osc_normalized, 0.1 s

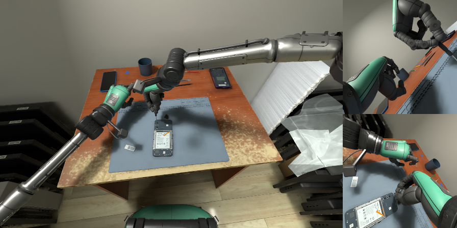R 483 65 845, -20 -4 -98, 71 68 -17, 0, tips 16 37 124, 21 50 122, 4 48 119, -9 33 67, -19 34 62. L 578 161 825, 74 -24 -63, -53 37 -76, 10, tips 17 -29 107, 18 -65 108, 7 -44 74, -10 -41 65, -21 -40 59. Base. Head 0 44. Camera 148 0 1259, 60 0 -80, 0 -100 0

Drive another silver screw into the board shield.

[0.000, 0.000, 0.000, 0.000, 0.000, 0.000, 1.00, 0.000, 0.000, 0.000, 0.000, 0.000, 0.000, 0.000, 0.000, 0.000, 0.000, 0.000, 0.000, 0.000, 0.000, 0.000, 0.000, 0.000, 0.000, 0.000, 0.000, 0.000, 0.79, 0.000, 0.000, 0.000, 0.000, 0.000, 0.000, 0.000, 0.000, 0.000, 0.000, 0.000, 0.000, 0.000, 0.000, 0.000, 0.000, 0.000, 0.000, 0.000, 0.000]
